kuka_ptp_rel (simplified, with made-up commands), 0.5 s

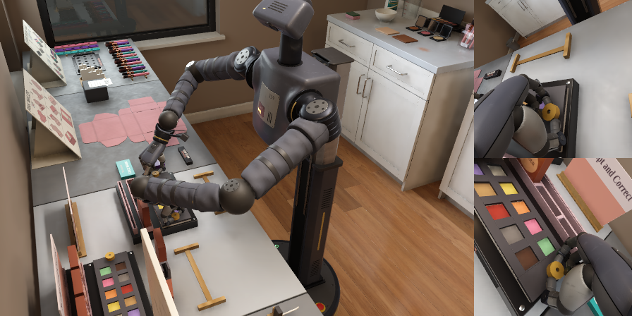R joints 43 62 -70 117 40 -47 36, 470 -212 39, 0 0 -100, 89 47 0, 11, tips 17 29 106, 18 65 107, 7 45 63, -10 42 56, -22 42 51. L joints 69 19 -89 69 110 -84 -103, 472 44 39, 0 -1 -100, 85 52 0, 11, tips 18 -29 106, 17 -65 107, 6 -45 63, -10 -43 56, -22 -42 51. Torso joints 720. Base. Camera 726 1104 1019, -34 -75 -56, -91 41 1

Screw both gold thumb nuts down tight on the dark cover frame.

R: PTP_REL {A1 -8.92, A2 -14.63, A3 8.76, A4 3.09, A5 -23.36, A6 -39.82, A7 43.31}
R: GRIP(0.0)
L: PTP_REL {A1 3.47, A2 -12.77, A3 -7.15, A4 -8.87, A5 -8.59, A6 -18.72, A7 -36.72}
L: GRIP(0.0)
